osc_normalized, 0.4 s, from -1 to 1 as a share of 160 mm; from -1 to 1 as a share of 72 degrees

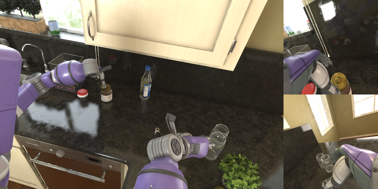R 685 -169 236, 52 56 -65, 73 -69 0, 65, tips 15 7 125, 24 87 125, 6 86 126, -10 40 66. L 584 431 140, 30 4 -95, -20 -97 -11, 80, tips 15 1 125, 24 -94 126, 6 -94 126, -10 -40 65. Camera 289 -379 726, 46 64 -62, 84 -53 9

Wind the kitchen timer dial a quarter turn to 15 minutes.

[0.000, -0.002, 0.000, 0.000, 0.000, 0.000, -0.35, 0.000, 0.000, 0.000, 0.000, 0.000, 0.000, 0.000, 0.000, 0.000, 0.000, 0.000, 0.000, -0.313, 0.100, -0.062, -0.002, 0.210, 0.117, -0.72, 0.000, -0.009, -0.005, 0.000, 0.000, 0.000, 0.000, -0.006, 0.000, 0.000, 0.000, 0.011]
